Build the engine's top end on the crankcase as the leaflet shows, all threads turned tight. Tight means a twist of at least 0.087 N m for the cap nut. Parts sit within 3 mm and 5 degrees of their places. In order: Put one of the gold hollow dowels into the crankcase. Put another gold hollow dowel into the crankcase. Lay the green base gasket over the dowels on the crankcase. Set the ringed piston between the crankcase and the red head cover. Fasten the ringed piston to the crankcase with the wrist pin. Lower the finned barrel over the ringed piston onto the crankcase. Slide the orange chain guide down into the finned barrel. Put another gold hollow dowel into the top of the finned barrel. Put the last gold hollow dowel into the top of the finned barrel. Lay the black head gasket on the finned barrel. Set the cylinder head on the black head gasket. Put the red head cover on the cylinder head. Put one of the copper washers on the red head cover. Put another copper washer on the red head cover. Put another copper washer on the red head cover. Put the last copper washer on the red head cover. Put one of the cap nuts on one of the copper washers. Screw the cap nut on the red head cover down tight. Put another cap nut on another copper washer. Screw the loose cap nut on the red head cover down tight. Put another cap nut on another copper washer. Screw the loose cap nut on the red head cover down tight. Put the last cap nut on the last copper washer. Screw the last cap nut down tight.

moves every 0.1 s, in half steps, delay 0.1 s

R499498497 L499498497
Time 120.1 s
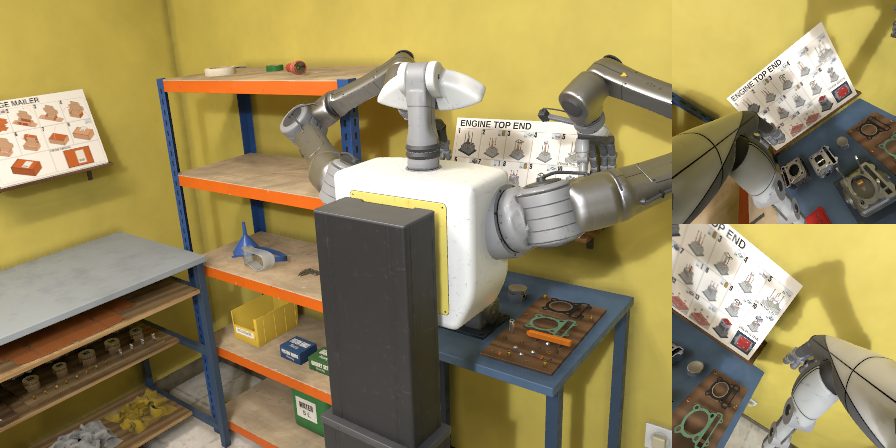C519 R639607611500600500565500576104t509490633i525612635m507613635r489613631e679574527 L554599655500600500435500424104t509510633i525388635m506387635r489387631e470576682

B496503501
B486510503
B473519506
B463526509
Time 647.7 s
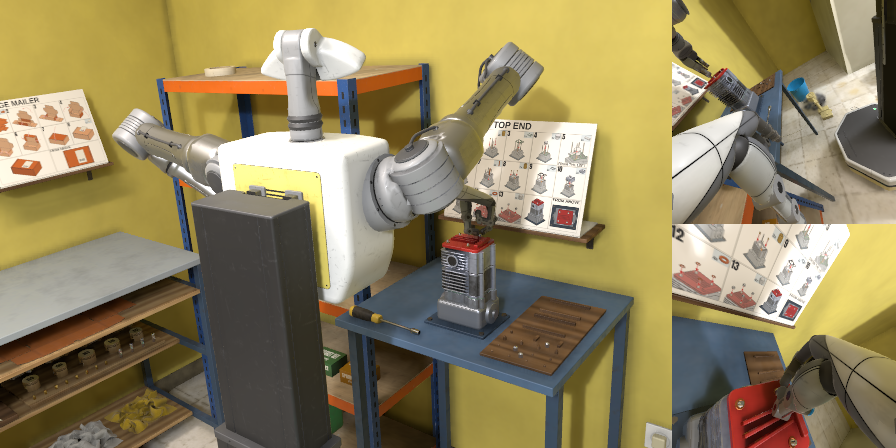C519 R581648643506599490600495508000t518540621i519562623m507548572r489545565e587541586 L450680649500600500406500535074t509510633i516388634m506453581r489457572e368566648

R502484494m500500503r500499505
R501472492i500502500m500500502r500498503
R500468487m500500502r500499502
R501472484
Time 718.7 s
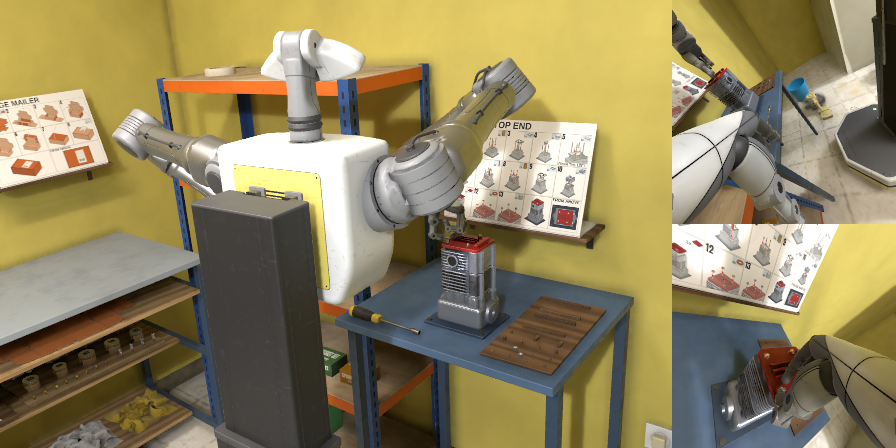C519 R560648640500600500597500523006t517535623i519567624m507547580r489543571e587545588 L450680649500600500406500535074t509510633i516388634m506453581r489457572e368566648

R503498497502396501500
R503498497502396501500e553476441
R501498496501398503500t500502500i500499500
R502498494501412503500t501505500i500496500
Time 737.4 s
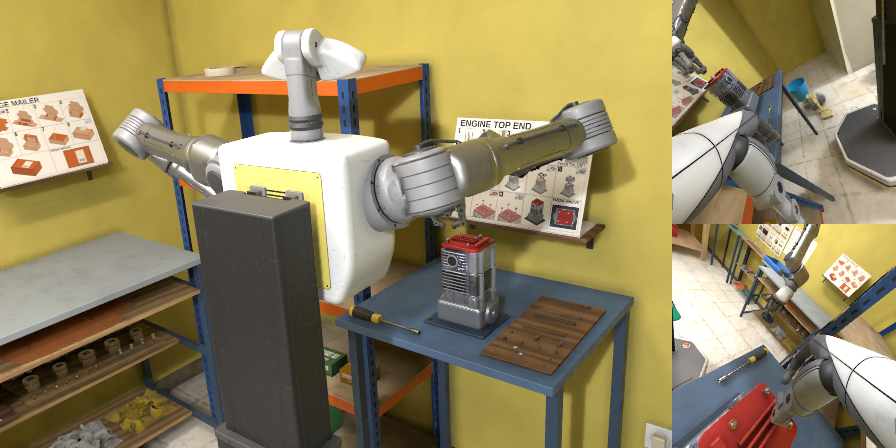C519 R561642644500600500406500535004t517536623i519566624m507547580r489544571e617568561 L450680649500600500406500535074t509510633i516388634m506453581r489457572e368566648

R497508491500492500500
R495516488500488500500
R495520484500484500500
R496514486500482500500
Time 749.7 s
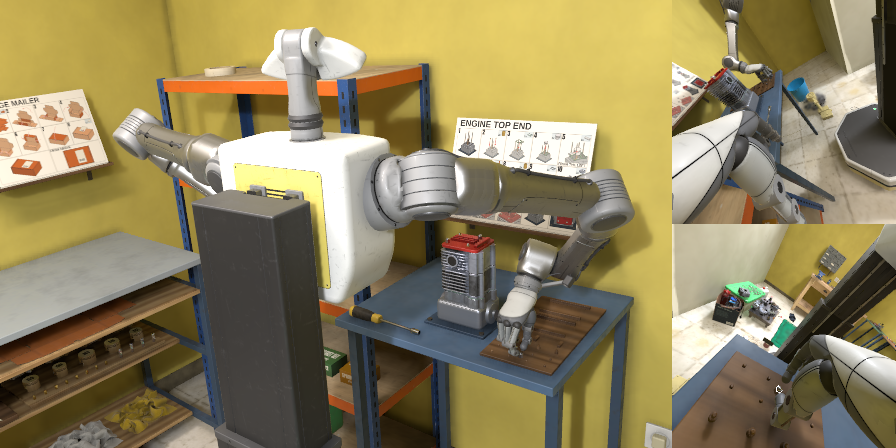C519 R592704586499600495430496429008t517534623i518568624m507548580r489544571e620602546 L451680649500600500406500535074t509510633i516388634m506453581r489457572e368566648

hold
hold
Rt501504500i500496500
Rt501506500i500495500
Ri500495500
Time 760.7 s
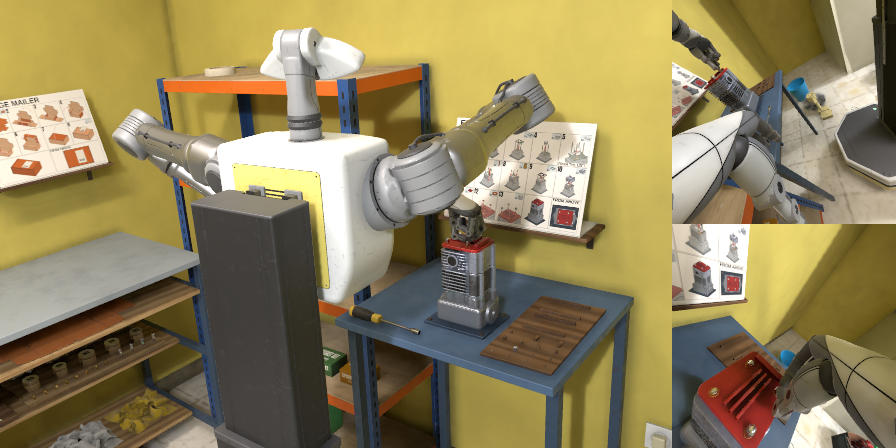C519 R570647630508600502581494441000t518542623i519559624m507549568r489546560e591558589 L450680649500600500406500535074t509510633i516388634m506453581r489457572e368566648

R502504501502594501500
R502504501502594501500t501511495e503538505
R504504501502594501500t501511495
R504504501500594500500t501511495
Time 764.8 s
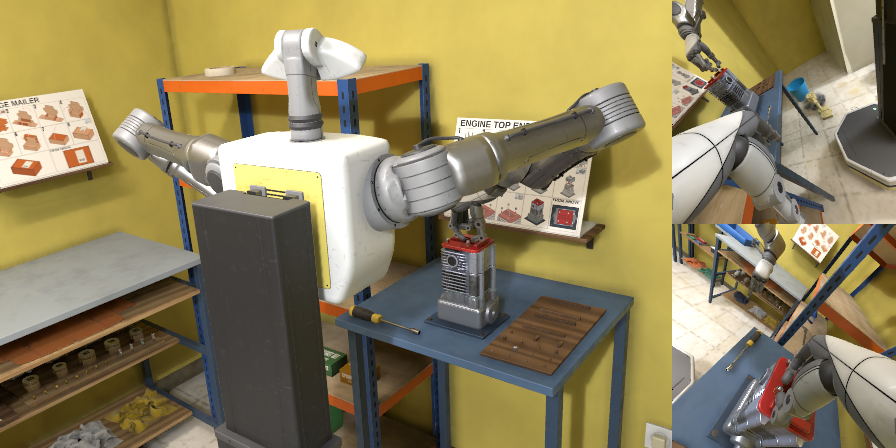C519 R572647631503600497424504565005t517535622i518567624m507547580r489544571e621558548 L450680649500600500406500535074t509510633i516388634m506453581r489457572e368566648

R499498496501500492500
R499498496500500494500
R499498497498496493500
R499500497497474497500
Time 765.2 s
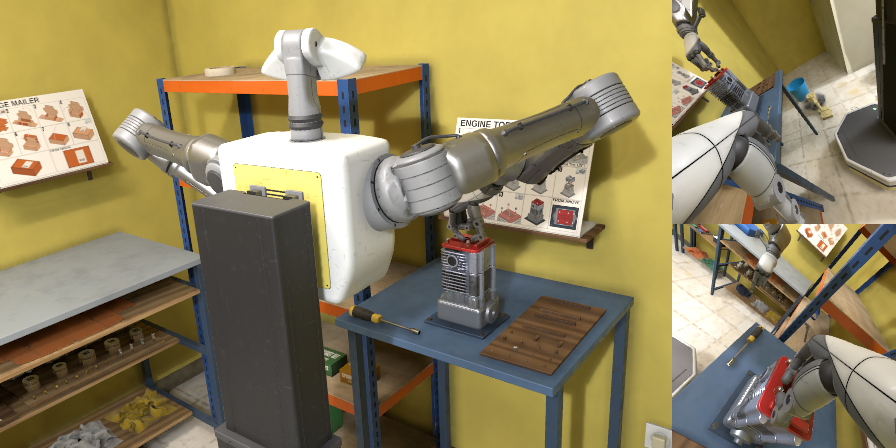C519 R572647631509600496424509564005t517535622i518567624m507547580r489544571e620554550 L450680649500600500406500535074t509510633i516388634m506453581r489457572e368566648

R499500497494448500500
R501502498491422503500
R500500500490404505500
R498500499488398505500
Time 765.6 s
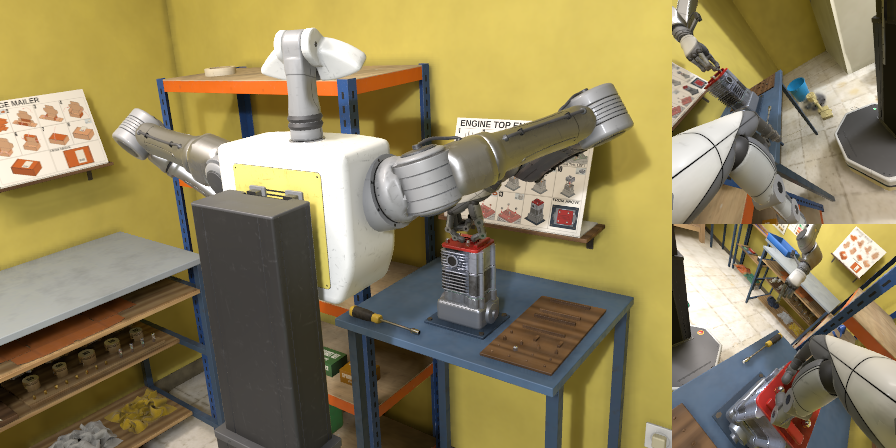C519 R572647631510599496403511523005t517535622i518567624m507547580r489544571e618565558 L451680649500600500406500535074t509510633i516388634m506453581r489457572e368566648

R496500499489396503500
R495498496489396503500
R497498497487398502500
R499500497487398502500
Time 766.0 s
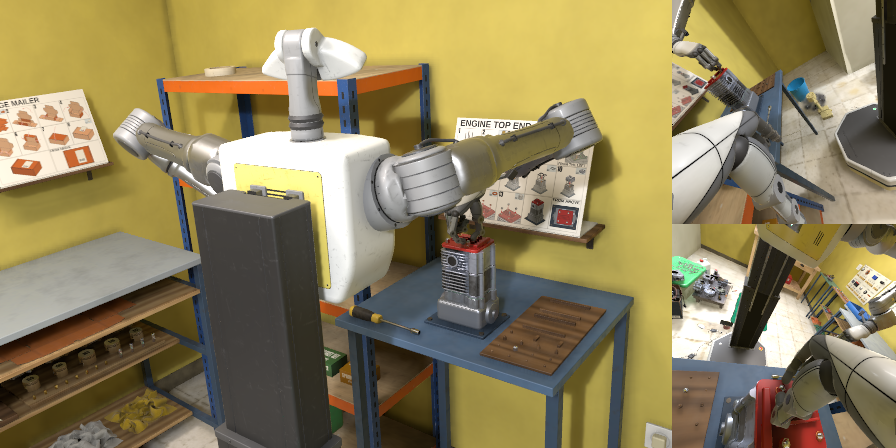C519 R571648631510599497415507447005t517535622i518567624m507547580r489544571e607569575 L450680649500600500406500535074t509510633i516388634m506453581r489457572e368566648

R499500496487396502500
R497498495489396501500e433482562
R497498495489396501500
R499498496487396500500
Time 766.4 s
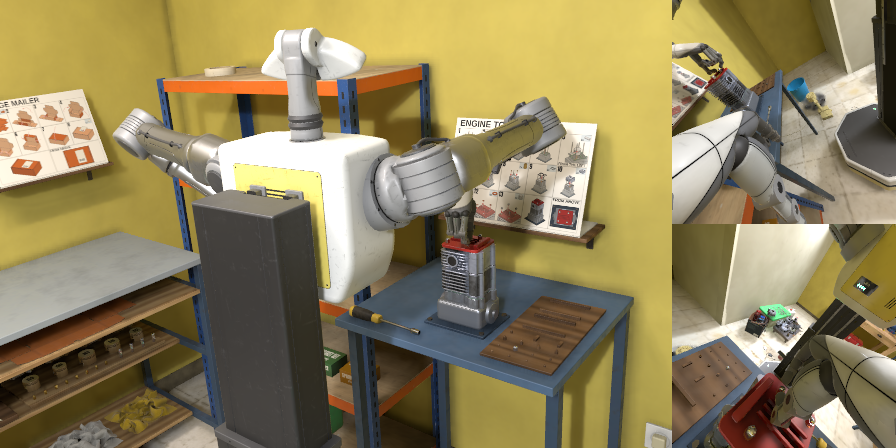C519 R571648631510599497477499403005t517535622i518567624m507547580r489544571e595566587 L451680649500600500406500535074t509510633i516388634m506453581r489457572e368566648

R499498496487396502500
R499498496489396503500
R499498496491396503500
R502498494491396501500
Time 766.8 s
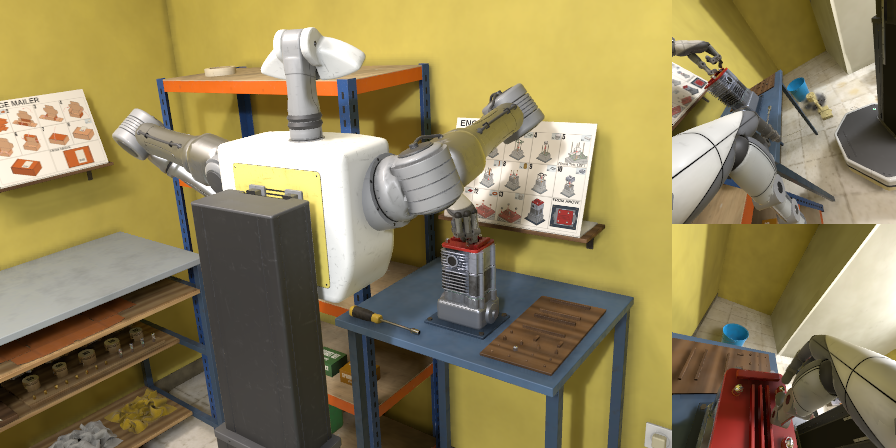C519 R571648631510599496554491416005t517535622i518567624m507547580r489544571e588559591 L450680649500600500406500535074t509510633i516388634m506453581r489457572e368566648

R502498494489396501500e486450498
R501498496489396503500
R501496496491396503500
R501498496491396503500
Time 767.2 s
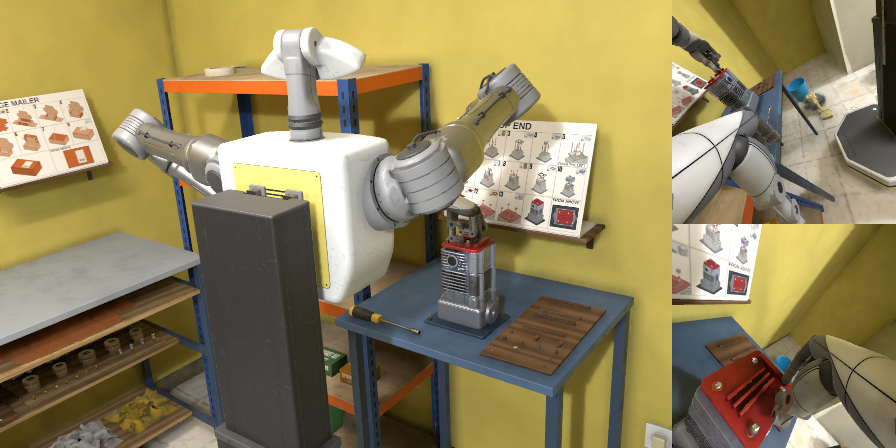C519 R571648631511599496595489470005t517535622i518567624m507547580r489544571e587551590 L450680649500600500406500535074t509510633i516388634m506453581r489457572e368566648

R502498494490398505500
R502498494490398505500e532456454
R501498496490398505500
R501498496490396505500
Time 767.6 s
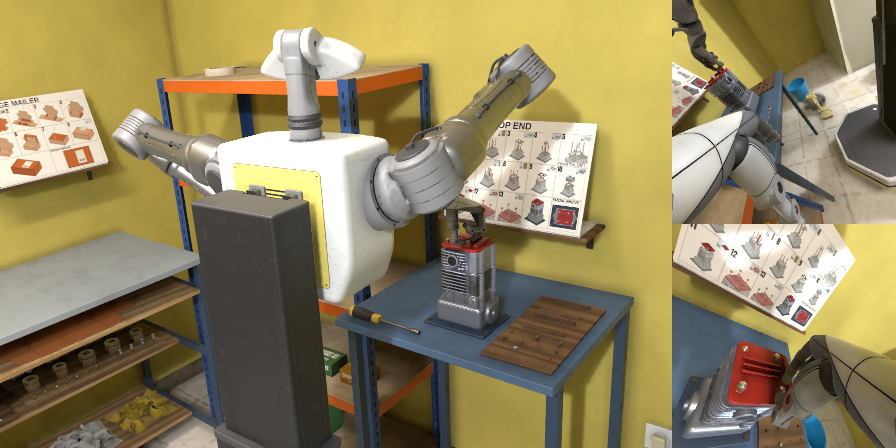C519 R571648631511599496583493556005t517535622i518567624m507547580r489544571e595539578 L451680649500600500406500535074t509510633i516388634m506453581r489457572e368566648

R501498496492400506500t500501500i500498500
R501498496492414506500t501504501i501495500e536476442
R501496496494434504500i501494500
R501496498499464504500t501505500i501494500
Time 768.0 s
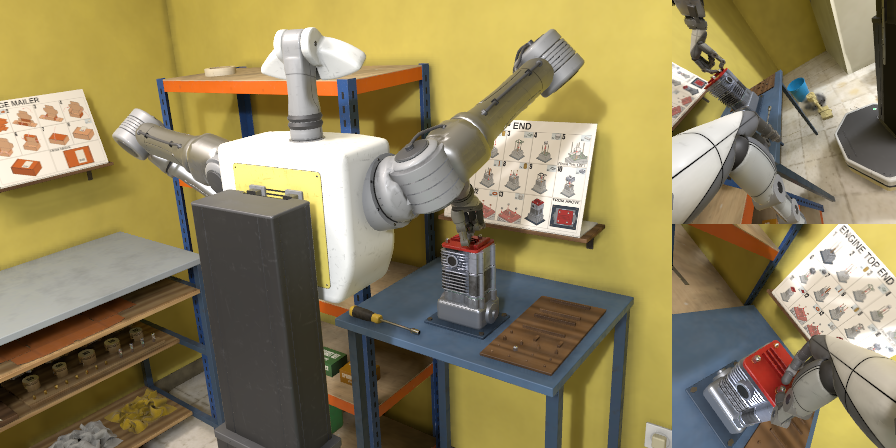C519 R571648631511599495528501596002t517537623i519564624m507547580r489544571e602533567 L451680649500600500406500535074t509510633i516388634m506453581r489457572e368566648

R499498497501492503500t501506500i500499500
R499498496504524501500t501506499i500500499
R499500496506552500500t500503499i500496498e488518530
R501500498509578499500t500504498i501492497m500500498r500500498
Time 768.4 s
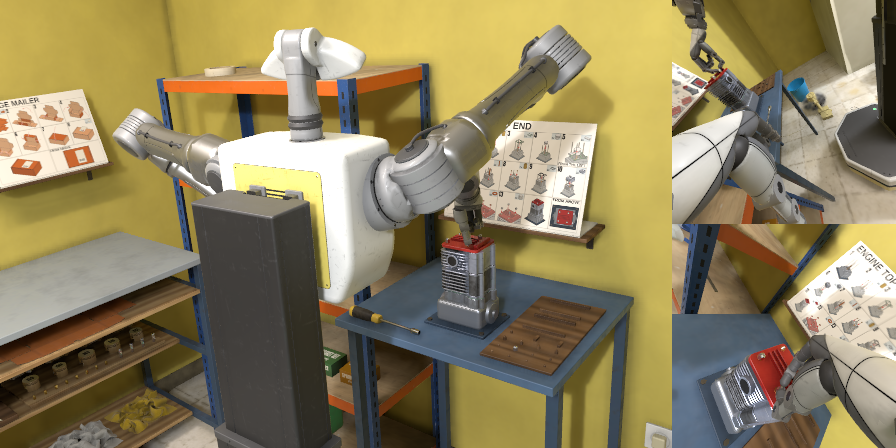C519 R571648630510599496531500595000t518542623i519562624m507547580r489544571e602535568 L450680649500600500406500535074t509510633i516388634m506453581r489457572e368566648

R499502497509596497500m500500497r500500497e457530568
R499502497510602495500t500506498m500500497r500500497
R499502497510604495500t500507497i501493497m500500497r500500497
R497502497510604495500t501508497m500500497r500500497
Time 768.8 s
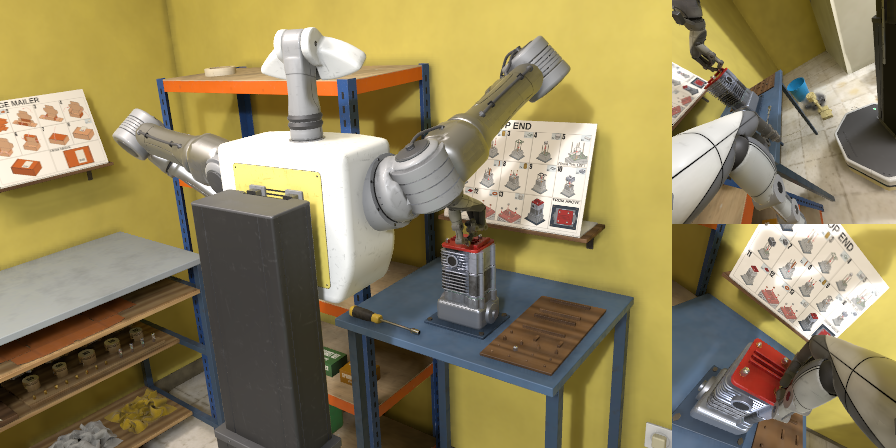C519 R571648630510599497585493552000t518540623i519560624m507547577r489544568e594542581 L450680649500600500406500535074t509510633i516388634m506453581r489457572e368566648

R499502497510604495500t501509496i501493496m500500497r500500497
R499502497510604495500t501510496i502492496m500500497r500501497
R499502497510602495500
R498502499510604495500t501511495i502490495m500500497r500501498e483550526
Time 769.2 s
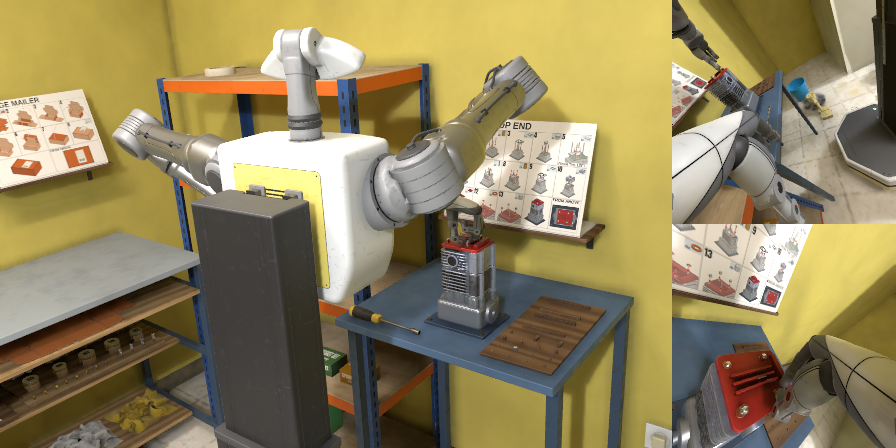C519 R571648630510599497596489476000t518540623i519560624m507547573r489545564e588552589 L450680649500600500406500535074t509510633i516388634m506453581r489457572e368566648

R500502500510604495500t501512495r500501498e484544522
R500502500510604495500t501512495i501489494m500501497r500501498e489532515
R500502500512604495500t501512495r500501498
R501502498512602495500t501512495m500501498r500501498
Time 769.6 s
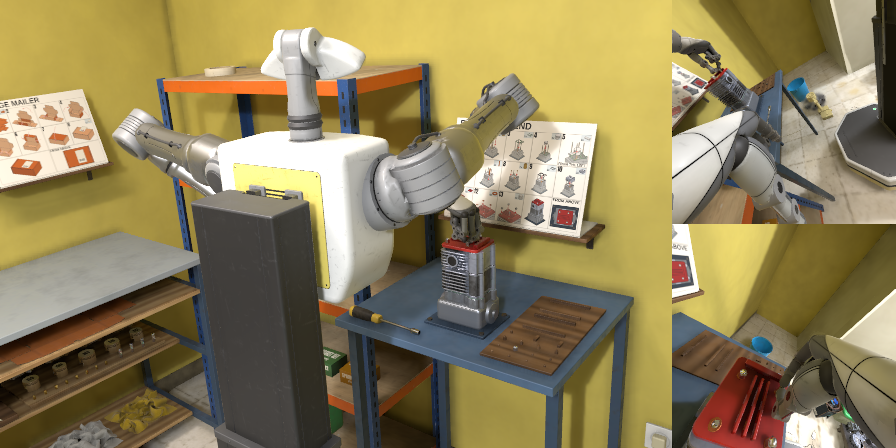C519 R571648631511599496551490414000t518541622i519560624m507548570r489546562e587559592 L450680649500600500406500535074t509510633i516388634m506453581r489457572e368566648

R501502498512602495500t501512495
R501502498512604495500t501512495m500501499e538532474
R503502499511604497500t501512495
R503502499511604497500t501512495
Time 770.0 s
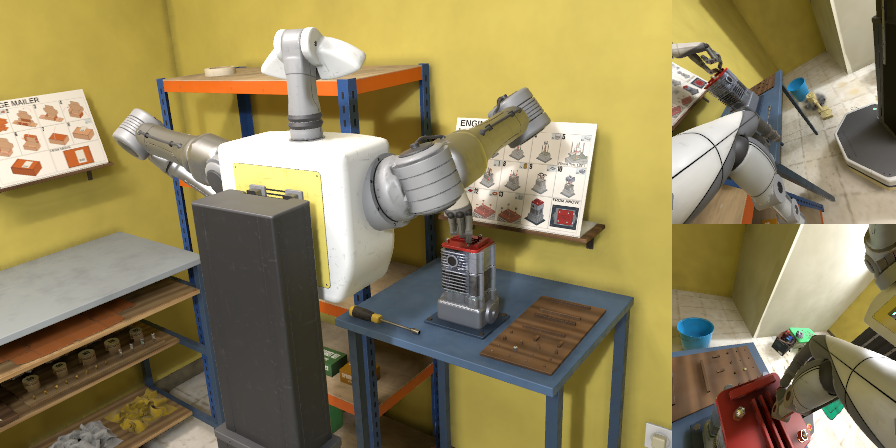C519 R571648631512599495485497401000t518541623i519560624m507548568r489547560e593565588 L451680649500600500406500535074t509510633i516388634m506453581r489457572e368566648

R503502499512604495500t501512495
R503502499512604495500t501513495
R503502499513604498500t501513495
R503502497513604498500t501513494
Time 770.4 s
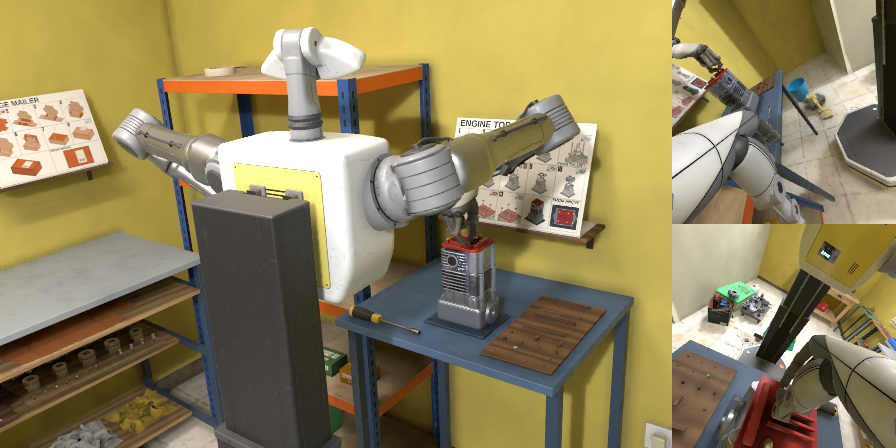C519 R571648631511599495415507448000t518541623i519560623m507549568r489547560e609567572 L450680649500600500406500535074t509510633i516388634m506453581r489457572e368566648

R505502497511604497500t501513494i502489495
R503502497511604497500t501513494
R503502497511602497500t501513494
R504502495511586499500t501513494
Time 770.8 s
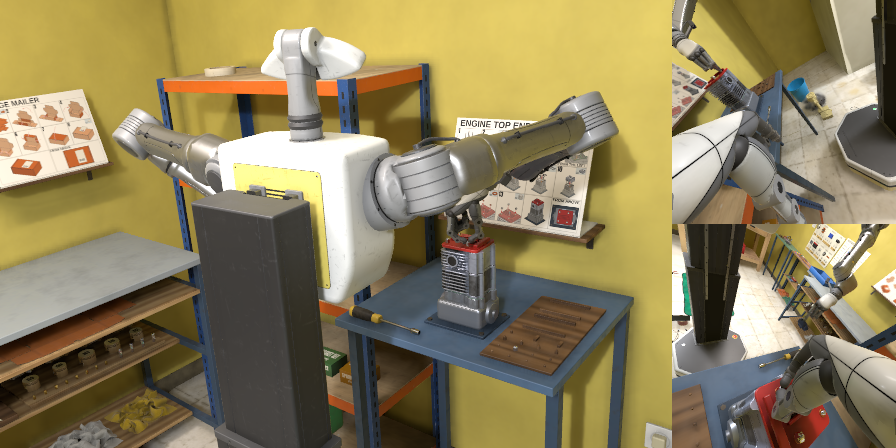C519 R571648631511599495404512524000t518540623i519560623m507549568r489547560e619562556 L450680649500600500406500535074t509510633i516388634m506453581r489457572e368566648

R504502495508568501500t501510496i502492497
R504502495504542499500t500503499i500497499
R502502494502522501500t500499500i500501500
R501502496502510501500
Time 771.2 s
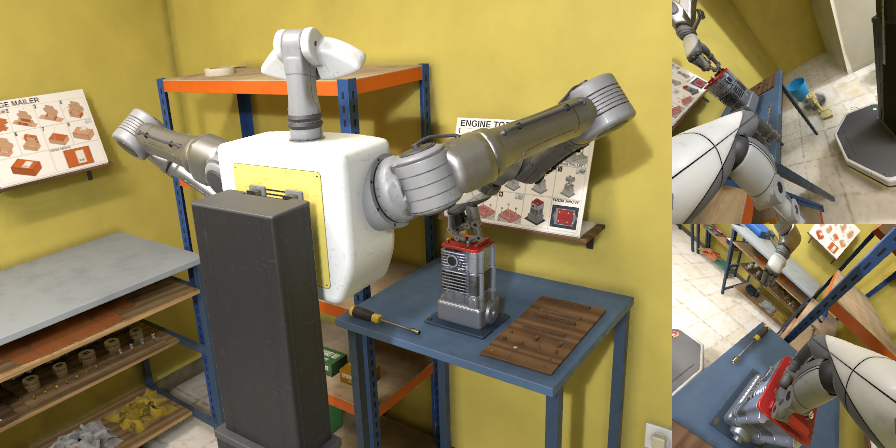C519 R571648631511599496422511562000t518540623i519560623m507549568r489547560e619555551 L450680649500600500406500535074t509510633i516388634m506453581r489457572e368566648

Rt500498500i500501500
Ri500502500
Rt499497500i499504500
Rt499496500i499506501m500499503r500499503
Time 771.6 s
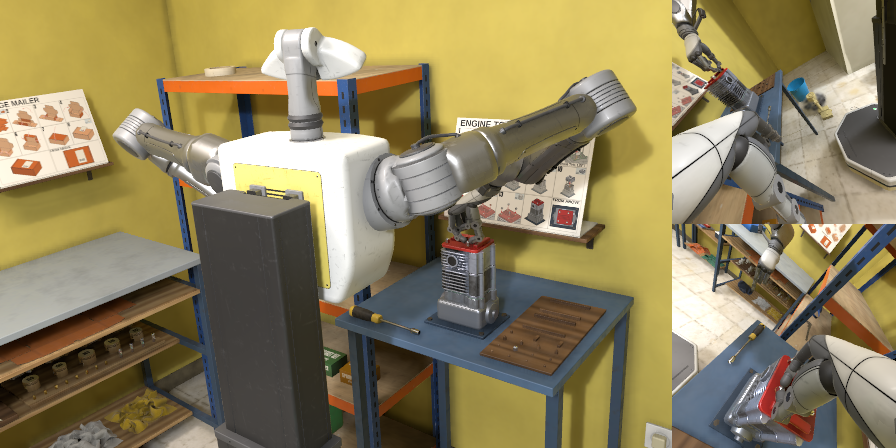C519 R571648631510599496424510564001t518538623i519561623m507549568r489547560e619554551 L451680649500600500406500535074t509510633i516388634m506453581r489457572e368566648

Ri499506501m500499506r500499506
R499498496497480501500i500502501m500500506r500499506
R499498496495452503500t500500499m500500507r500499506
R501498498493426502500i500499500m500499506r500498505
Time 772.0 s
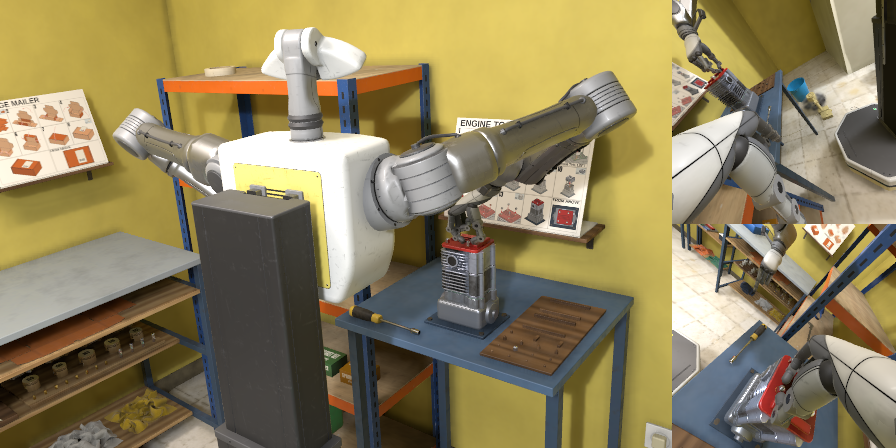C519 R571648631510599496417511555007t517535623i518567624m507548574r489545566e620559552 L450680649500600500406500535074t509510633i516388634m506453581r489457572e368566648

R500498500491408503500r500498504
R498498499488400505500m500500502
R496498499486398504500m500500502
R496498499487396502500
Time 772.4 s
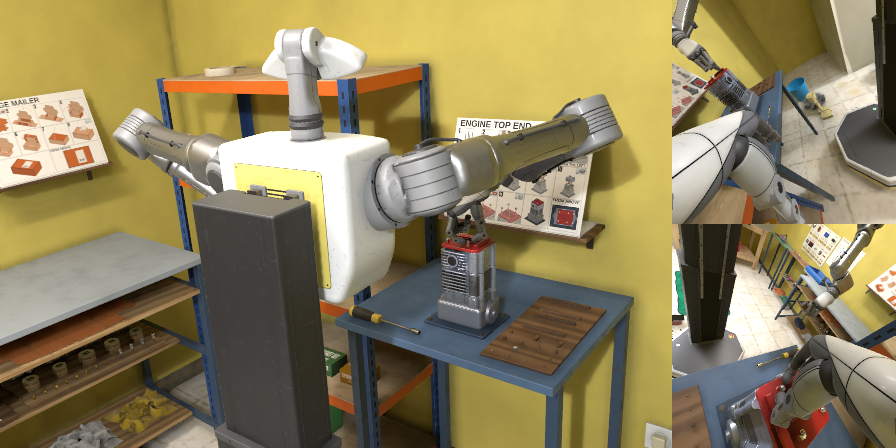C519 R572648631510599496401509488005t517535622i518567624m507547579r489543571e614568566 L451680649500600500406499535074t509510633i516388634m506453581r489457572e368566648

R497498497489396503500
R497498495489398503500
R499498496487398500500e430492574
R499498497487396500500
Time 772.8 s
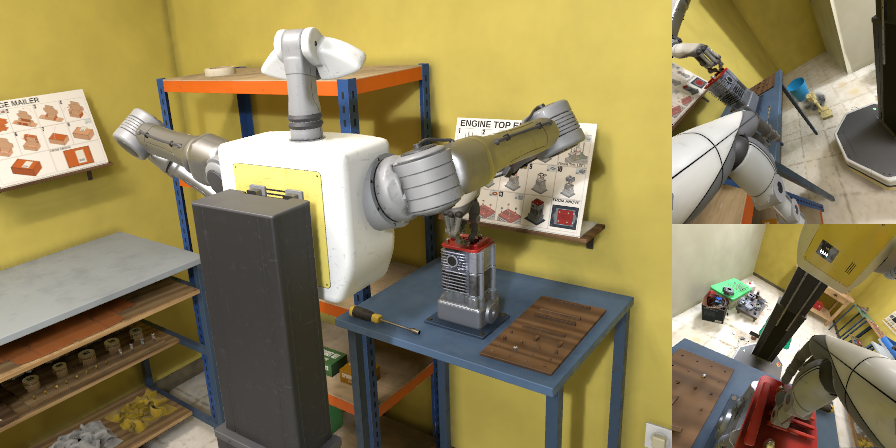C519 R571648631509600496439503421005t517535622i518567624m507547580r489543571e601569582 L450680649500600500406500535074t509510633i516388634m506453581r489457572e368566648

R499498497489396501500
R499498496489396501500
R500496494489396501500
R502496494489396501500e458458524
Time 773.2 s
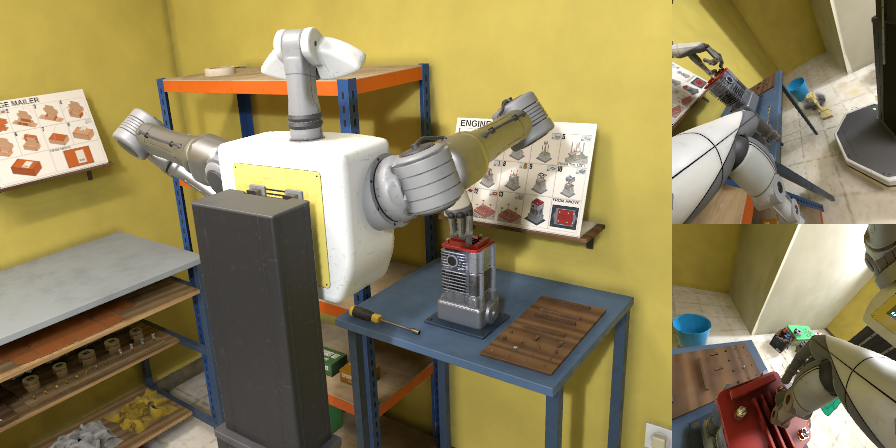C519 R571648631509599496513495401005t517535622i518567624m507547580r489543571e591564590 L450680649500600500406500535074t509510633i516388634m506453581r489457572e368566648

R501498496489396501500
R501496496489396501500
R501496496491398501500
R501498496491396503500
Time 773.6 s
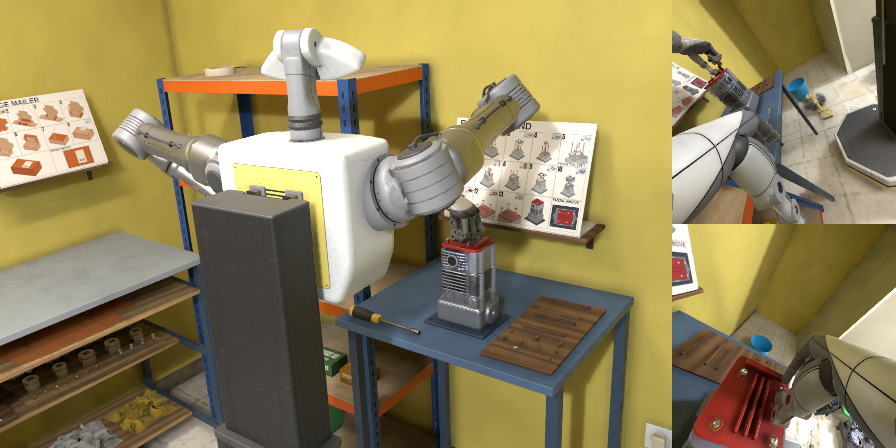C519 R571648631510599496579489440005t517535622i518567624m507547580r489543571e587554591 L450680649500600500406500535074t509510633i516388634m506453581r489457572e368566648

R501498496491396503500
R502496494491396503500
R502496494491398503500e522452465
R501498496491398503500
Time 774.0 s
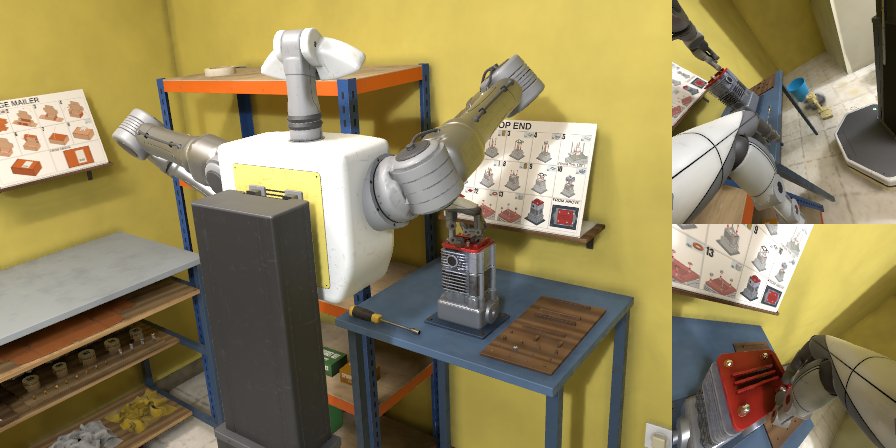C519 R571648630511599496598490515005t517535622i518567624m507547580r489543571e590543585 L450680649500600500406500535074t509510633i516388634m506453581r489457572e368566648

R501498496490396505500
R503498497490396505500e546466437
R503498497492398506500i500499500
R501498496492410506500t501504500i501495500
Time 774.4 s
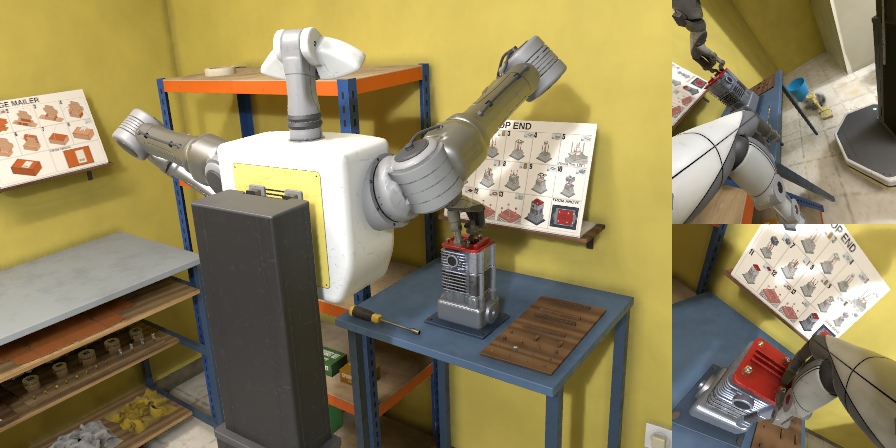C519 R571649631511599495559497581005t517535622i518567624m507547580r489543571e599536572 L450680649500600500406500535074t509510633i516388634m506453581r489457572e368566648

R501498496494428506500
R499496496498458506500t501504500i501495500
Rt501504500i500497500
R499498497502518501500t501504500i500500499e494504511
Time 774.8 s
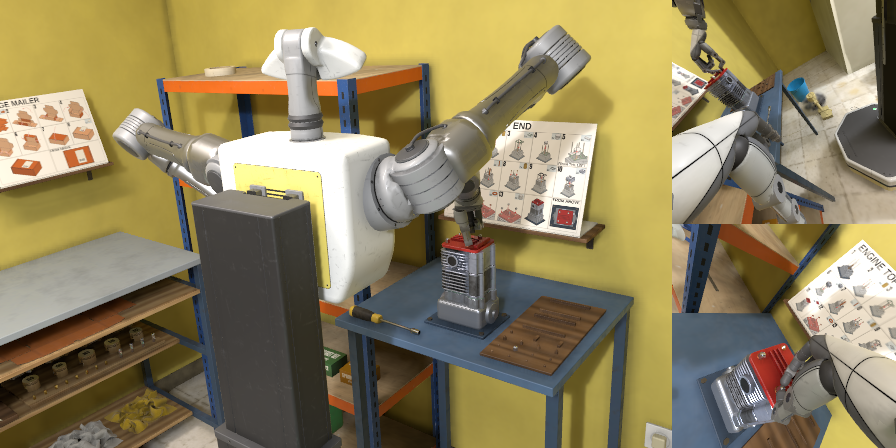C519 R571648631511599496518502598000t518539622i519563624m507547580r489543571e603533565 L451680649500600500406500535074t509510633i516388634m506453581r489457572e368566648

R499500496504548499500t501504500
R499500496509574497500t500501500i500497499e474522548
R499500497510592495500t500504498i501493498m500500498r500500499
R498500499510602495500t500503498m500500497r500501497
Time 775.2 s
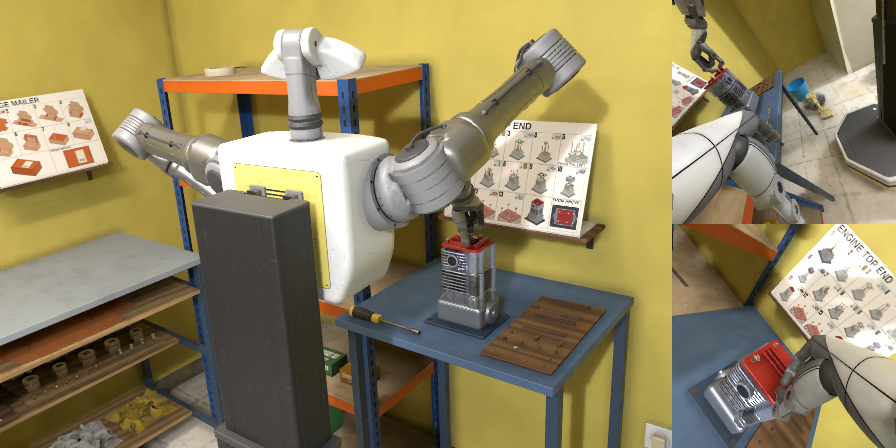C519 R571648630510599497556497583000t518541622i519562624m507547580r489543571e598537574 L450680649500600500406500535074t509510633i516388634m506453581r489457572e368566648

R499502497510604495500t501505498m500500496r500500497
R499502497510604495500t501506498m500500496r500500497e452542562
R499502497510604495500t501508497i501494497r500500497
R499502497511604493500t501508497i501493497m500500497
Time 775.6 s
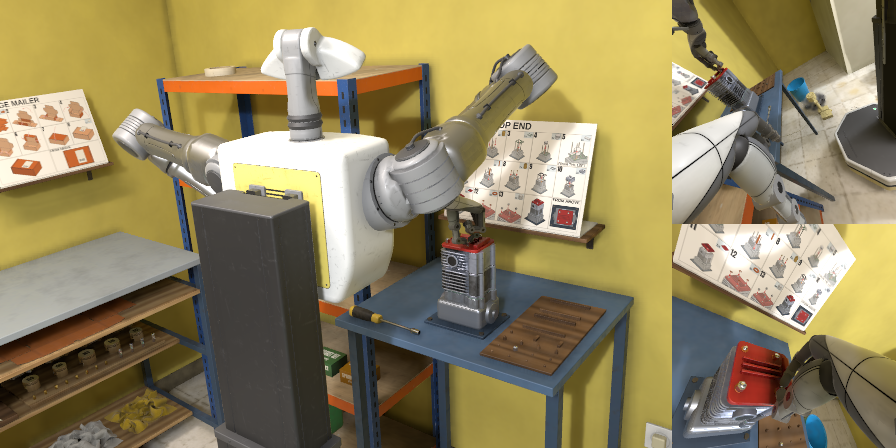C519 R571648630510599496598491519000t518540622i520560624m507547576r489544567e590546586 L450680649500600500406500535074t509510633i516388634m506453581r489457572e368566648

R499502497510602495500t501509497m500500497r500501497
R499502497512604495500t501510496i501492496m500500497
R501502498512604495500
R501502498510604495500t501511496i501490495m500501497r500501498e493544515
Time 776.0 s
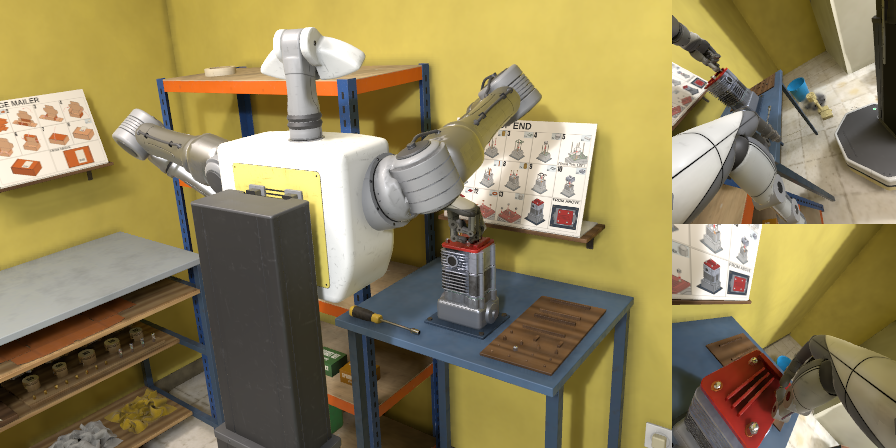C519 R571648631511599496582489444000t518541622i519560624m507547572r489545564e588557591 L450680649500600500406500535074t509510633i516388634m506453581r489457572e368566648

R501502498510602495500r500501498e495528509
R500502500512602495500t501512495i502489494m500501497r500501498
R501502498512602495500
R501502498512604495500t501512495r500501498
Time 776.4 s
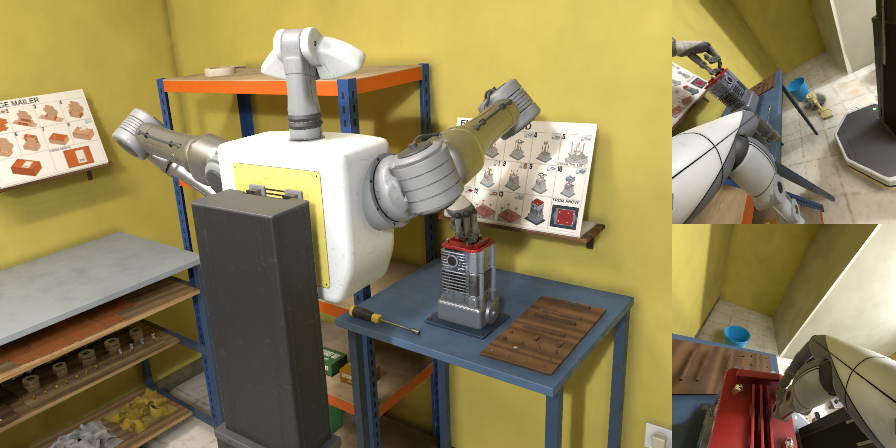C519 R571648631511599495518493402000t518541623i519561624m507548569r489546562e590563590 L450680649500600500406500535074t509510633i516388634m506453581r489457572e368566648

R503502499512604495500e545526466
R503502499514602496500
R503502499512604495500
R503502499511604497500
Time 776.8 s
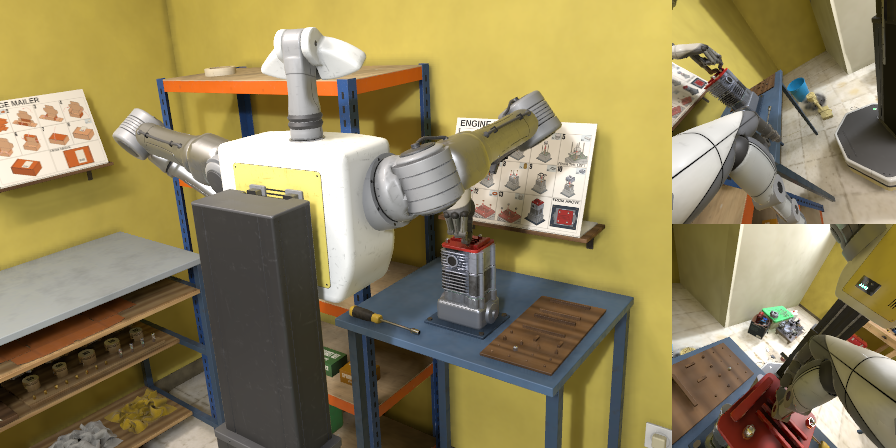C519 R571648631512599496444503417000t518541623i519560623m507548568r489547560e602567581 L450680649500600500406500535074t509510633i516388634m506453581r489457572e368566648

R503502499513604498500
R503502497511604497500
R503502497511604497500
R503502497511604497500
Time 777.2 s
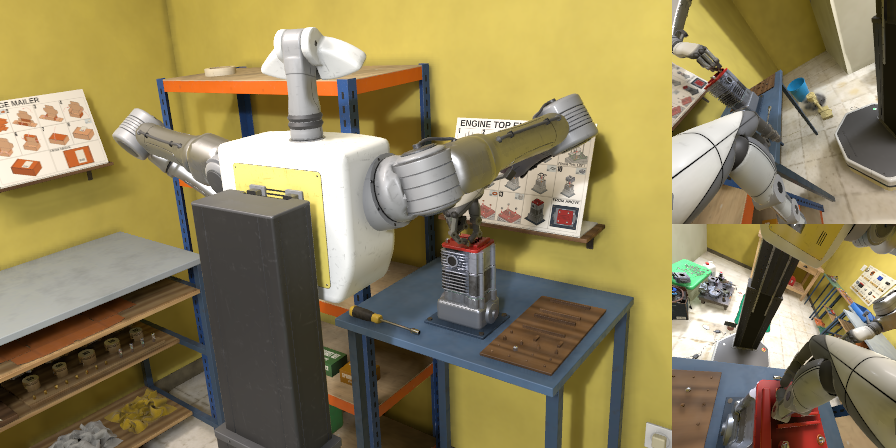C519 R571648631511599495402510481000t518540623i519560623m507548568r489547560e614565564 L450680649500600500406500535074t509510633i516388634m506453581r489457572e368566648

R505500497511604497500
R504500495511590497500
R504500495511572499500t501511495i501491497m500500499
R501500496506548500500t501505498i501496499
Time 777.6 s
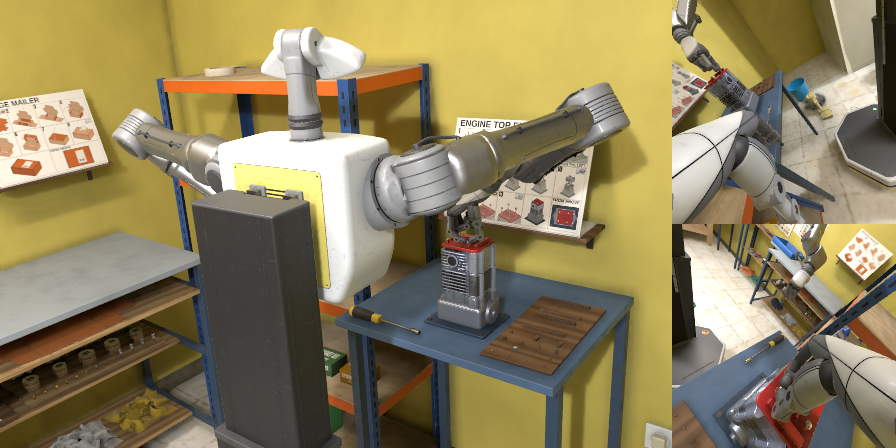C519 R571648631511599496414512549000t518540623i519560623m507548568r489547560e619557552 L450680649500600500406500535074t509510633i516388634m506453581r489457572e368566648

R501500496504526501500t500499500i500501500m500500501
R501500496502512501500m500500501
Rt500499500i500502500
R501500496t500498500
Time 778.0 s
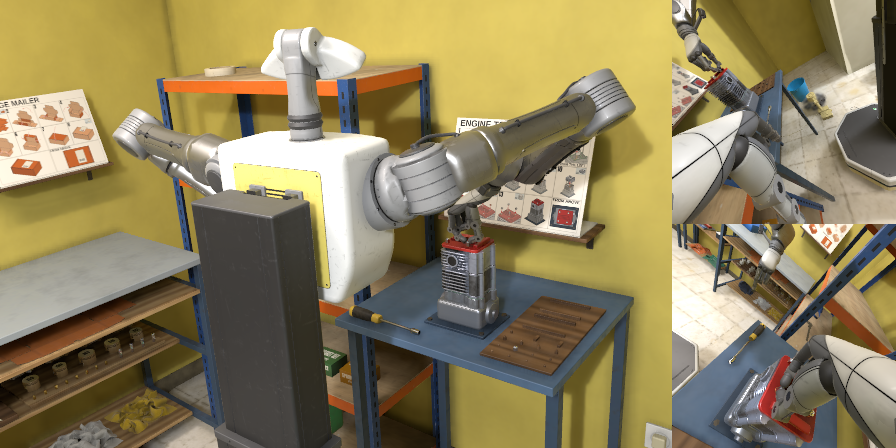C519 R571648631510599496424511564000t518540623i519561623m507548569r489547560e619553551 L451680649500600500406500535074t509510633i516388634m506453581r489457572e368566648

Rt499497500i499503500
Rt499496500i499505500
Ri499505500
R499498497497480501500t500497500i500502501m500499504r500498504
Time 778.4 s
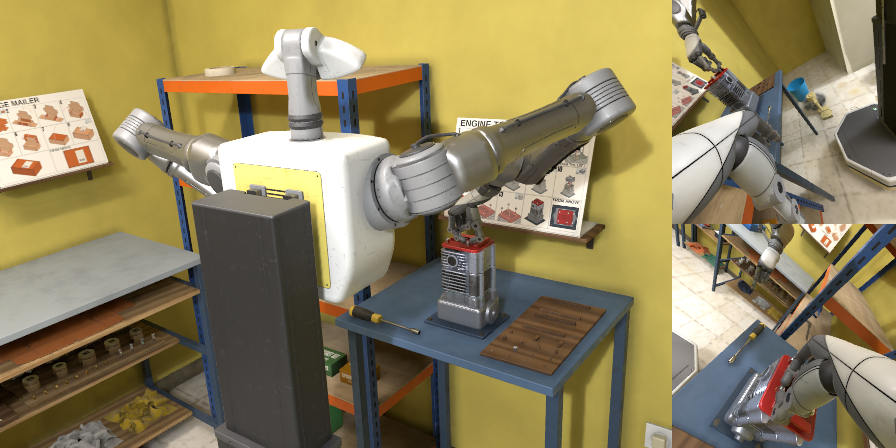C519 R572649631510599496424511564004t517536623i519565623m507548569r489547560e619554551 L451680649500600500406500535074t509510633i516388634m506453581r489457572e368566648

R499498497495452503500m500499507r500499506
R501500498492426504500t500500499m500498508r500499506
R503500499491408503500m499500506r500499506
R498498499489400503500m499500505r500499505
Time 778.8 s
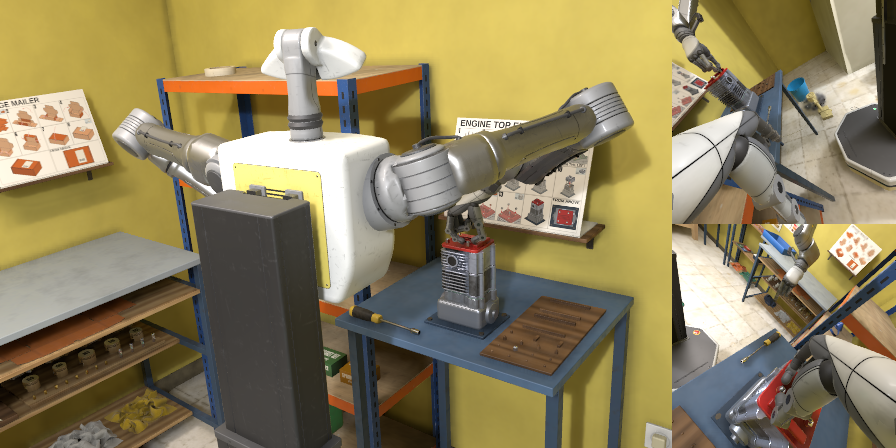C519 R572649631510599496404511527005t517535622i519566624m507546576r489545566e618564557 L451680649500600500406500535074t509510633i516388634m506453581r489457572e368566648

R496496499488396505500m500500502r500499504
R496498499486396504500m500500502
R497498497487396502500
R499498496489398501500
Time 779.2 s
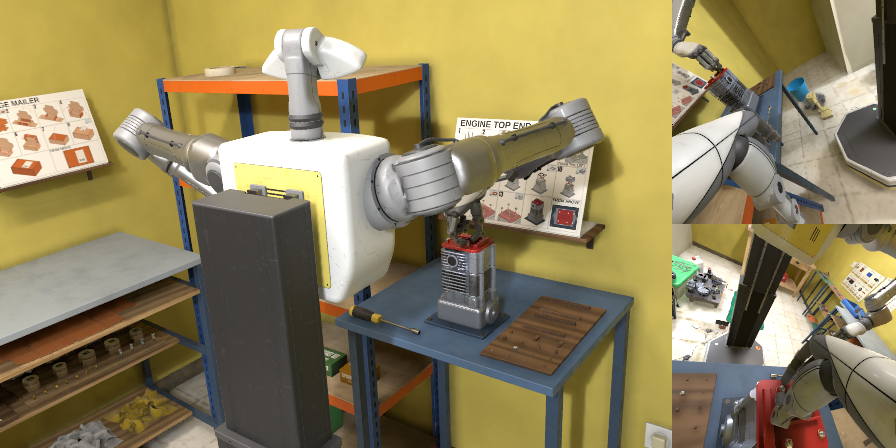C519 R571648631509599496413506451005t517535622i519566624m507546579r489544571e607569575 L450680649500600500406500535074t509510633i516388634m506453581r489457572e368566648

R499498496489398501500
R499498497487396500500e430488566
R499498497487396500500
R499498496489396501500
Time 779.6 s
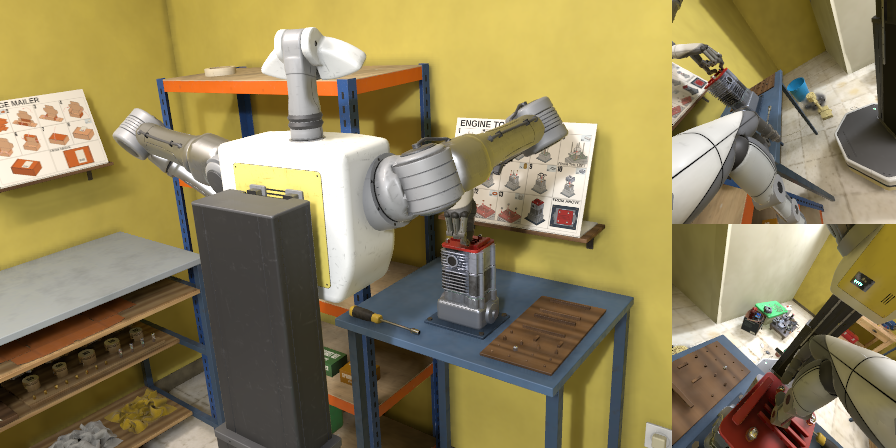C519 R571649631509599496474499404005t517535622i519566624m507547580r489544571e595567587 L450680649500600500406500535074t509510633i516388634m506453581r489457572e368566648

R499498496489396501500e448464536
R500496494489396501500
R500496494489396501500
R501498496489396501500
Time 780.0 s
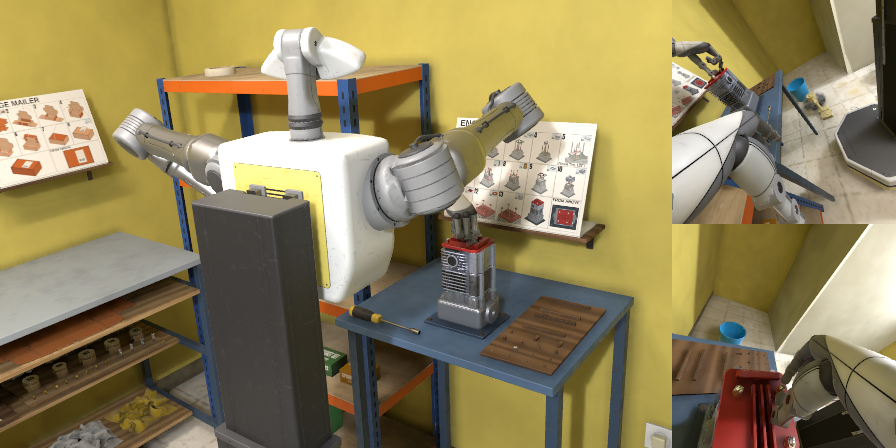C519 R570648631510599496550492414005t517535622i519566624m507547580r489544571e587558592 L450680649500600500406500535074t509510633i516388634m506453581r489457572e368566648

R503498497489396501500
R501496496491396503500
R502496494491396503500
R504496495491398503500
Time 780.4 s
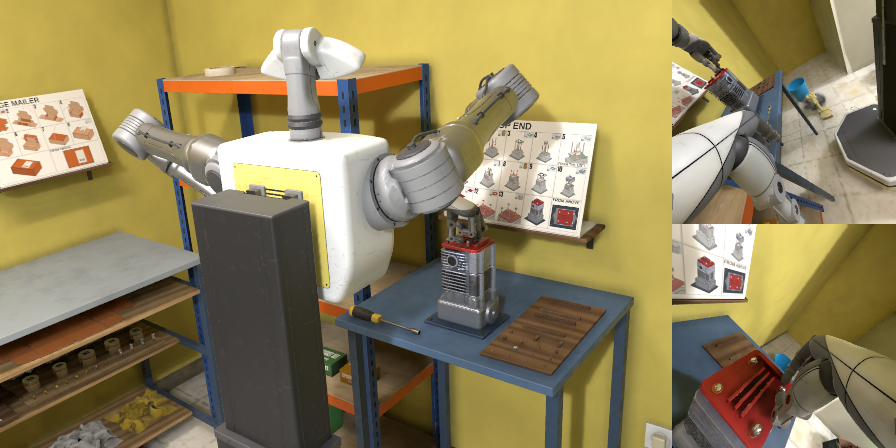C519 R571648631510599496596489476005t517535622i519566624m507547580r489544571e587548589 L450680649500600500406500535074t509510633i516388634m506453581r489457572e368566648

R501498496491396503500
R501498496490396505500e529452455
R501498496490398505500
R501498496490398505500
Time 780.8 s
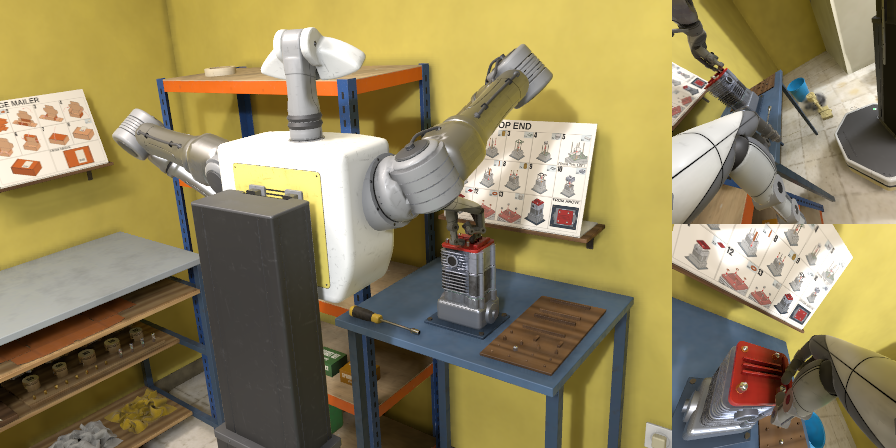C519 R571649631511599496585493552005t517535622i519566624m507547580r489544571e594539579 L450680649500600500406500535074t509510633i516388634m506453581r489457572e368566648

R501498496492398506500i500499500
R501498496494412506500t500504500i500495500e538476441
R504498495494430504500
R501496496497456503500t500504501i500495500
